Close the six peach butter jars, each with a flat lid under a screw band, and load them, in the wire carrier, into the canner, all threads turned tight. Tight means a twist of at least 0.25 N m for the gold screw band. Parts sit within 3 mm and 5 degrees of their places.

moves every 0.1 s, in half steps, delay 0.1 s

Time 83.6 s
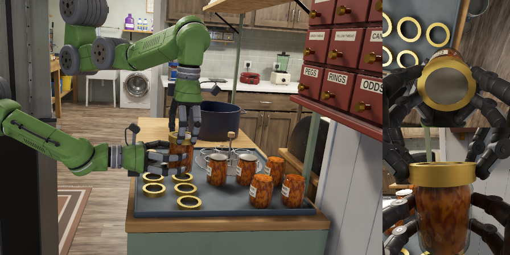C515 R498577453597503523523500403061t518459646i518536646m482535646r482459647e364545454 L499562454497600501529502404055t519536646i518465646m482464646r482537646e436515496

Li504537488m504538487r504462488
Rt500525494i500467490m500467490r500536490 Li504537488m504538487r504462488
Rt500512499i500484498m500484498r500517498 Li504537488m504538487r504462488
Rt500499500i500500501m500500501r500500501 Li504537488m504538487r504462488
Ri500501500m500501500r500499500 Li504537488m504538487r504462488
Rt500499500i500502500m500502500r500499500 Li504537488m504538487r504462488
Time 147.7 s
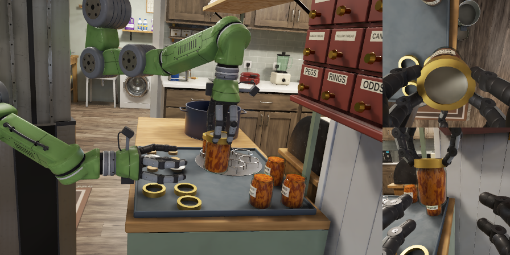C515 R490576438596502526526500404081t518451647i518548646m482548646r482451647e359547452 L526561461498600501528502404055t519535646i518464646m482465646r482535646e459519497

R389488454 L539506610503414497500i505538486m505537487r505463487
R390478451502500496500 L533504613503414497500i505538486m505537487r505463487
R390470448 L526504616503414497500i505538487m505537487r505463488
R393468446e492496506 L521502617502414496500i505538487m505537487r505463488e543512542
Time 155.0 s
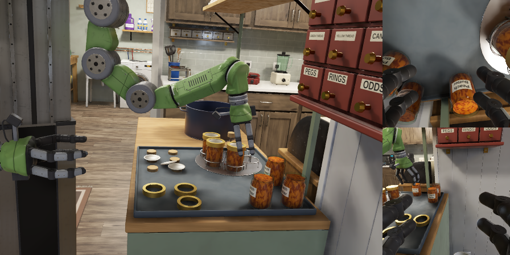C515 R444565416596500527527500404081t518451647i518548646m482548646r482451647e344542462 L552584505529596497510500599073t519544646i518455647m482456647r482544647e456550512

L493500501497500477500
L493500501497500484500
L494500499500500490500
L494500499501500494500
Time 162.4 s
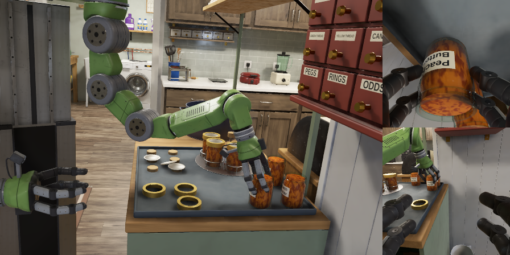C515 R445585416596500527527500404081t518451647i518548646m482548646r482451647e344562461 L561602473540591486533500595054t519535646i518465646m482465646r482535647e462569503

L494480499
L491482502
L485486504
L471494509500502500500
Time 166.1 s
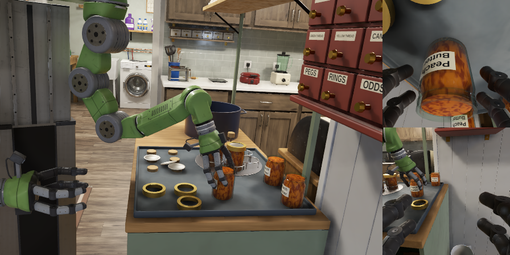C515 R444585416596500527527500404081t518451647i518548646m482548646r482451647e344562461 L533602482540590486534500594081t519548646i518452646m482452647r482549647e436576511

L494486499
L494482499
L497470500
L498450501
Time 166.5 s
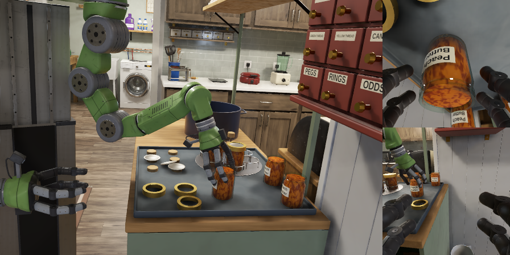C515 R444585416596500527527500404081t518451647i518548646m482548646r482451647e344562461 L532599482540590486534500594081t519548646i518452646m482452647r482549647e437575511

L508430506500498500500
L523414515500494500500
L548428533500488500500
L576464551500482500500
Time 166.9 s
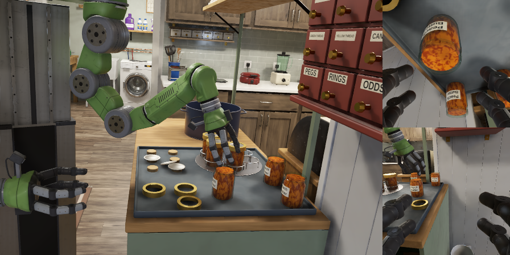C515 R444585416596500527527500404081t518451647i518548646m482548646r482451647e344562461 L537583485541590486531500595081t519548646i518452646m482452647r482549647e444570509

L592490561501478502500
L599500566500478500500
L597502568502480499500
L594502567500480497500
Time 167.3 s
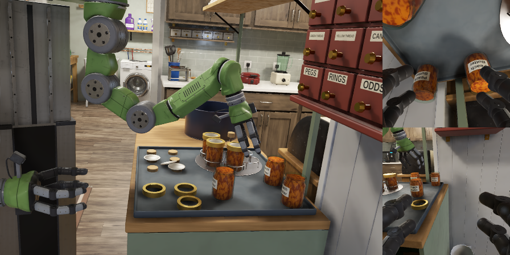C515 R445585416596500527527500404081t518451647i518548646m482548646r482451647e344562461 L558581498541591493516501599081t519548646i518452646m482452647r482549647e461564509

L586504561500484497500
L573512551500488497500
L553516539502490496500
L530516524
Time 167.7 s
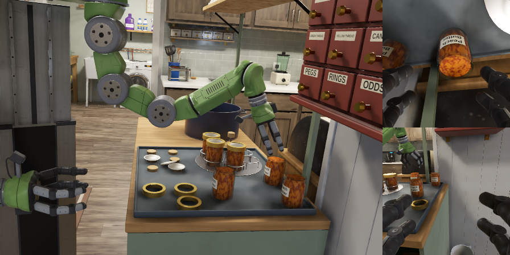C515 R444585416596500527527500404081t518451647i518548646m482548646r482451647e344562461 L578583512542591498504500600081t519548646i518452646m482452647r482549647e478558513

L512512511500498497500
L500506503
hold
hold
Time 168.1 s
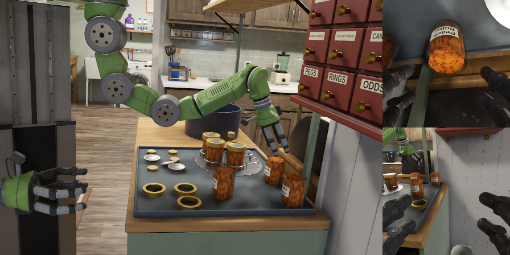C515 R444585416596500527527500404081t518451647i518548646m482548646r482451647e344562461 L580584513543590498503500600081t519548646i518452646m482452647r482549647e479558513

hold
L497522500
L497546500
L497566500
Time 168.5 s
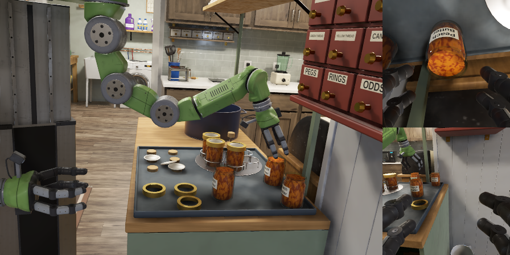C515 R444585416596500527527500404081t518451647i518548646m482548646r482451647e344562461 L581589513543590498504500600081t519548646i518452646m482452647r482549647e478560513

L494570499
L493552501
L493530501
L494514499
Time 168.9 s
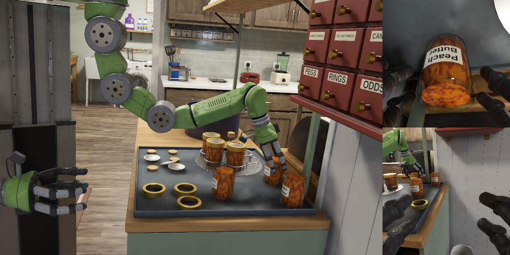C515 R444585416596500527527500404081t518451647i518548646m482548646r482451647e344562461 L581601513543590498504500600081t519548646i518452646m482452647r482549647e475564513

L494508499
L494504499
hold
hold
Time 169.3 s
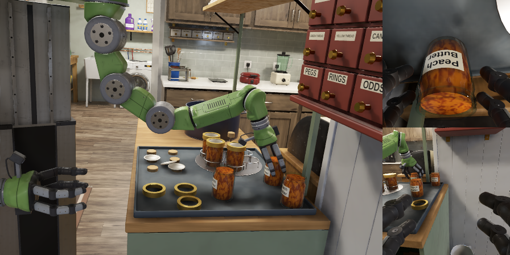C515 R444585416596500527527500404081t518451647i518548646m482548646r482451647e344562461 L581602513543590498504500600081t519548646i518452646m482452647r482549647e475565513

hold
Lt500494500i500506500m500505500r500495500
hold
Lm500505500
Lt500495500i500505500m500505500r500495500
Lt500496500i500505500m500505500r500495500
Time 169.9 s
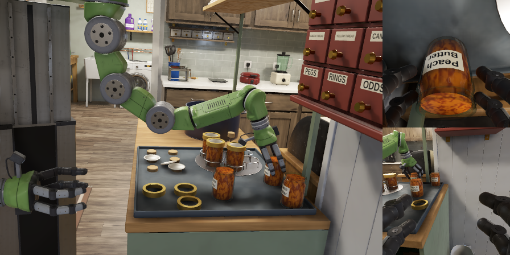C515 R444585416596500527527500404081t518451647i518548646m482548646r482451647e344562461 L581602513543590498504500600070t519543646i518457646m482456647r482544647e475565513

Lt500495500i500505500m500505500r500495500
Lt500495500i500505500m500505500r500495500
Lt500495500i500505500m500505500r500495500
Lt500495500i500505500m500505500r500495500
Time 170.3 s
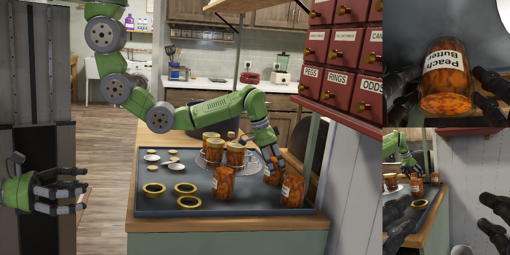C515 R444585416596500527527500404081t518451647i518548646m482548646r482451647e344562461 L581602513543590498504500600059t519537646i518462646m482462647r482539647e475565513

Lt500501500i500500501m500505500r500495500
Lt499500500m500501500r500499500
Lt500494499i500509499m500508499r500492499
Lt500487498i500518497m500516497r500484497
Lt500484497i500523495m500522495r500478495
hold
Li500521495
Lr500480495
hold
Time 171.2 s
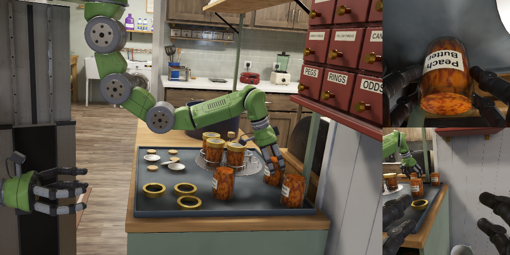C515 R444585416596500527527500404081t518451647i518548646m482548646r482451647e344562461 L581602513543590498504500600054t519535646i518465647m482465647r482535647e475565513

L494496499
L494492499
L496486501
L496480501
L488482502500504500500
L478486502500516500500
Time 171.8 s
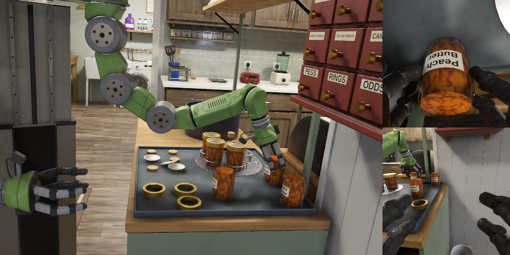C515 R445585416596500527527500404081t518451647i518548646m482548646r482451647e344562461 L581600513543590498503500600054t519535646i518465647m482465647r482535647e475564513

L464492506500534500500
L448496512500554500500
L439498514500566500500
L439498514500566500500
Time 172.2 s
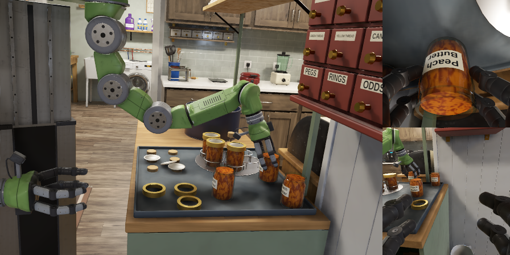C515 R445585416596500527527500404081t518451647i518548646m482548646r482451647e344562461 L574599514541590488528500596054t519535646i518465647m482465647r482534647e471566516

L451498509500554500500
L465498505501536502500
L478502502501520502500
L488508502
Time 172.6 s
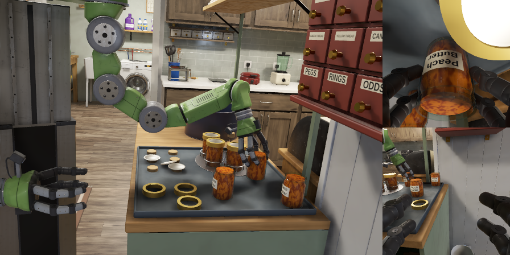C515 R444585416596500527527500404081t518451647i518548646m482548646r482451647e344562461 L565599516533591474563500578054t519535646i518465647m482465647r482534647e467566520

L493512501
L494510499
L494506499
L494502499
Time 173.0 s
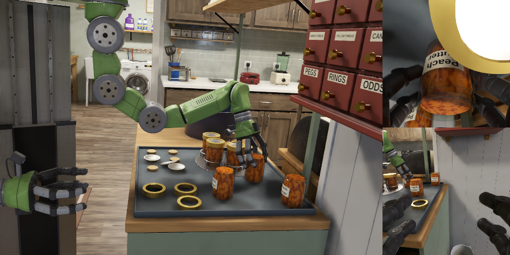C515 R445585416596500527527500404081t518451647i518548646m482548646r482451647e344562461 L564601516532591473565500576054t519535646i518465647m482465647r482534647e466567520

L496500501
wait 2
L494502499t500489498i500516497m500515497r500485497
Lt500496499i500506499m500505499r500495499
Lt500501500i500499500m500499500r500501500
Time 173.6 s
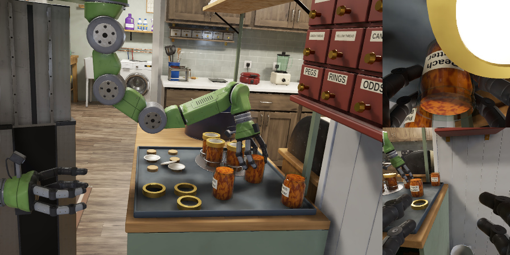C515 R444585416596500527527500404081t518451647i518548646m482548646r482451647e344562461 L564602516532591473565500576056t519536646i518464647m482464647r482536647e466567520

Lt500501500i500499500m500499500r500501500
Lt500502500i500498500m500498500r500501500
Lt500502500i500498500m500498500r500502500
Lt500506500i500494500m500494500r500506500
Lt500511500i500489500m500489500r500513500
Lr500511500
Lm500493500r500507500
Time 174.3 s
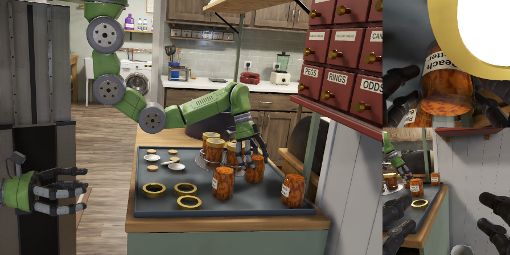C515 R444585416596500527527500404081t518451647i518548646m482548646r482451647e344562461 L564602516532591473565500576069t519543647i518458647m482459647r482542647e466567520

hold
hold
L496498501
L496494501
L494490499
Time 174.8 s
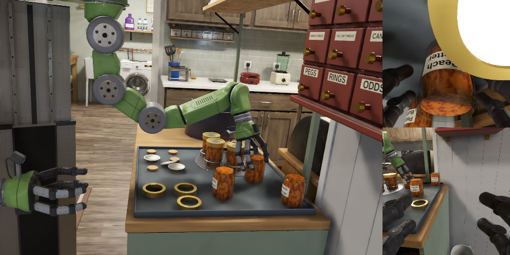C515 R444585416596500527527500404081t518451647i518548646m482548646r482451647e344562461 L564602516532591473565500576081t519549646i518452647m482452647r482549647e467567520

L494484499
L494476499
L496458498
L499440493
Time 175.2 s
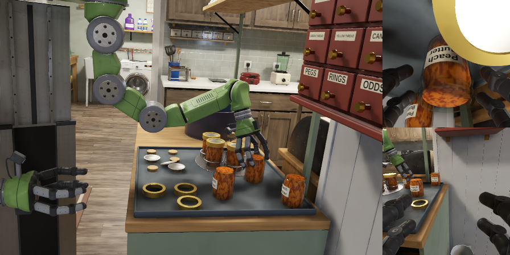C515 R444585416596500527527500404081t518451647i518548646m482548646r482451647e344562461 L564597516532591473565500576081t519549646i518452647m482452647r482549647e468565520

L508420475
L520416455500498500500
L534446425500496500500
Re500500497 L548484404500496500500e566458467
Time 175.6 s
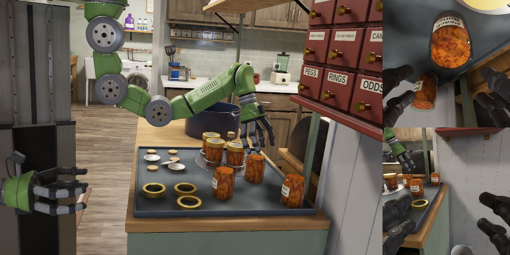C515 R444585416596500527527500404081t518451647i518548646m482548646r482451647e344562461 L568581509533590473564500577081t519549646i518452647m482452647r482549647e476558517

L554508393500494500500
L550516394500492500500
L542518406499492498500
L534512425500494497500
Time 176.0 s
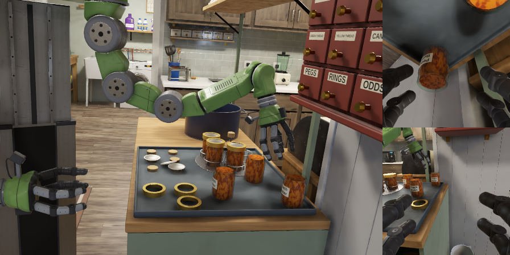C515 R445585416596500527527500404081t518451647i518548646m482548646r482451647e344562461 L579582489533591475561500579081t519549646i518452647m482452647r482549647e483553509

L522508448500496497500
R494500499 L510506468499496498500
L500504487
hold
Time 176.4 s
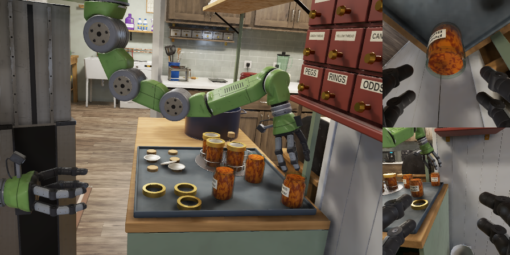C515 R444585416596500527527500404081t518451647i518548646m482548646r482451647e344562462 L586585476534591476557500582081t519549646i518452647m482452647r482549647e488550503

L493500501
hold
L494504499
L496522501
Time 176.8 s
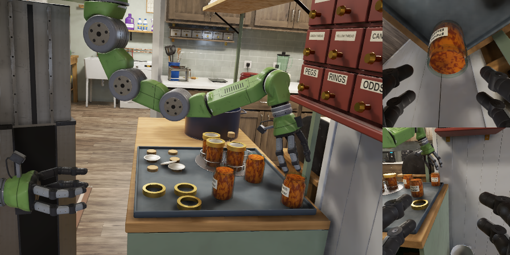C515 R444585416596500527527500404081t518451647i518548646m482548646r482451647e344562462 L586585476534591476557500582081t519549646i518452647m482452647r482549647e487550503

L497544500
L497562500
L496570501
L493554501
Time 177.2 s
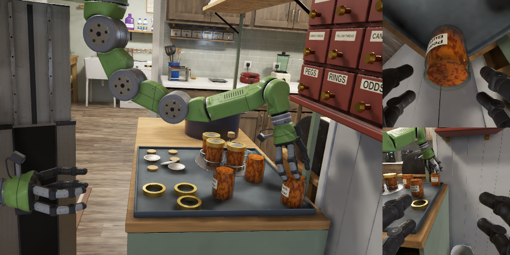C515 R444585416596500527527500404081t518451647i518548646m482548646r482451647e344562462 L586593476534591476557500582081t519549646i518452647m482452647r482549647e487553503

L491530502
L493512501
L493508501
hold
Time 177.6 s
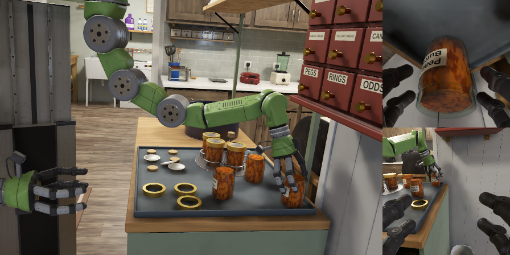C515 R444585416596500527527500404081t518451647i518548646m482548646r482451647e344562462 L586601476534591476557500582081t519549646i518452647m482452647r482549647e485556503

hold
hold
Lt500494500i500505500m500505500r500496500
hold
Lr500496500
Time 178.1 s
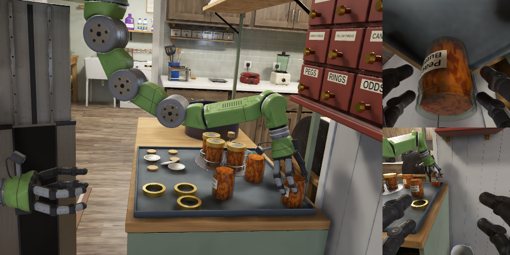C515 R444585416596500527527500404081t518451647i518548646m482548646r482451647e344562462 L586602476534591476557500582080t519548646i518452647m482452647r482548647e485556503

Lt500496500i500505500m500505500r500495500
Lt500496500i500505500m500505500r500495500
Lt500496500i500505500m500505500r500495500
Lt500495500i500505500m500505500r500495500
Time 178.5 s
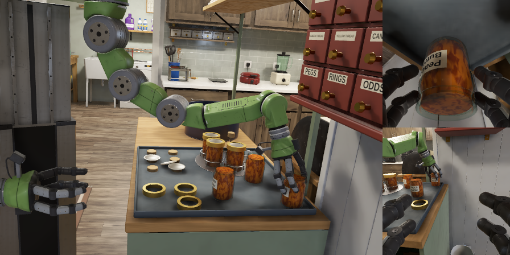C515 R444585416596500527527500404081t518451647i518548646m482548646r482451647e344562462 L586602476534591476557500582065t519541646i518459647m482459647r482542647e485556503

Lt500495500i500505500m500505500r500495500
Lt500495500i500505500m500505500r500495500
Lt500501500i500501500m500505500r500495500
Lm500501500r500495500
Lt500495499i500508499m500507499r500493499
Lt500488498i500516497m500515497r500485497
Lt500483497i500523495m500522495r500478495
hold
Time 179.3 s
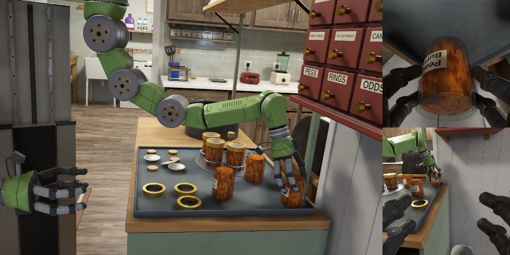C515 R444585416596500527527500404081t518451647i518548646m482548646r482451647e344562462 L586602476534591476557500582055t519536646i518464646m482466646r482535647e485556503

hold
L493498501t499486497
hold
L493496501
L493492501
L493486501
L496480501
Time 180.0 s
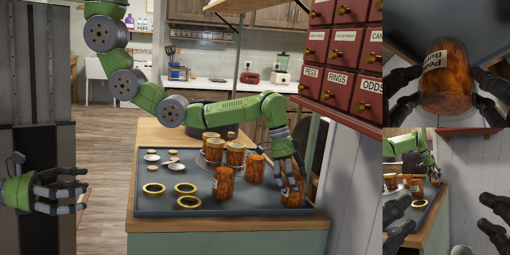C515 R445585416596500527527500404081t518451647i518548646m482548646r482451647e344562462 L586602476534591476557500582055t519536646i518464646m482466646r482535647e485556503

L490482503500498497500
L482486507500490497500
L466492512500478500500
L451496519500464500500
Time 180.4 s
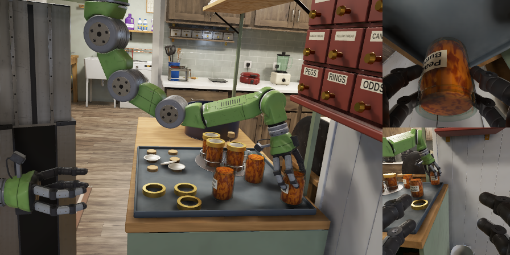C515 R445585416596500527527500404081t518451647i518548646m482548646r482451647e344562462 L585599477536591477554500584055t519536646i518464646m482466646r482535647e483557503

L438498525500452500500
L432498528500446500500
L428498529500442500500
L428500529500440500500
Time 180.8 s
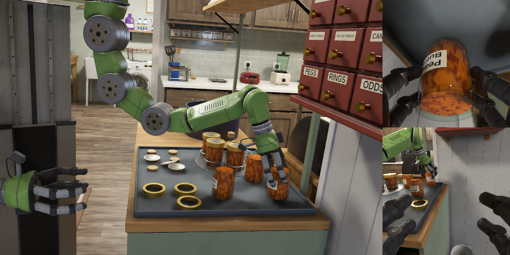C515 R444585416596500527527500404081t518451647i518548646m482548646r482451647e344562462 L572598483542590492519500598055t519536646i518464646m482466646r482535647e468566504

L434500526502444499500
L442500524502452499500
L456500518500464500500
L470500511501476502500
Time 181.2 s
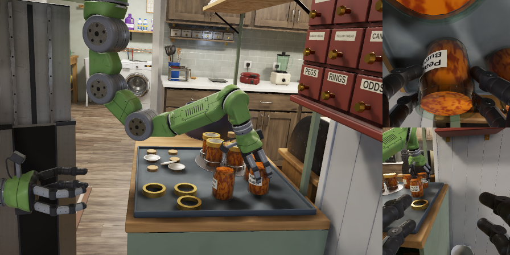C515 R444585416596500527527500404081t518451647i518548646m482548646r482451647e344562461 L559599489543590508480501598055t519536646i518464646m482466646r482535647e459570504

L482502507501486502500
L490508503
L493512501
L494510499
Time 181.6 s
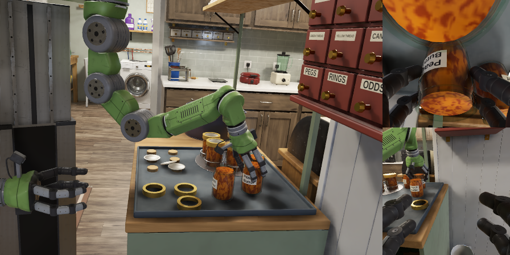C515 R445585416596500527527500404081t518451647i518548646m482548646r482451647e344562461 L557600491542590512472500596055t519536646i518464646m482466646r482535647e458571504

L494506499
L494502499
L494502499
hold
